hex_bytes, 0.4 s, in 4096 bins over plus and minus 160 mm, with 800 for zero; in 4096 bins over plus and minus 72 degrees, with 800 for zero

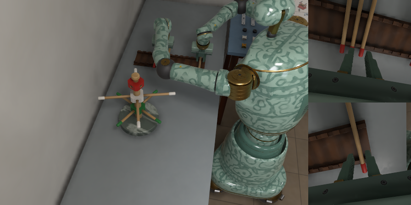R 249 1164 1266, 4 98 17, 98 0 -19, 25. L 41 1125 1277, 4 99 16, 98 -1 -19, 25. Base. Camera 1232, -1 77 63, 100 1 0

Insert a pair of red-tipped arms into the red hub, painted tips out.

800800800800800800C5C9017419F3800800800C5C800800800
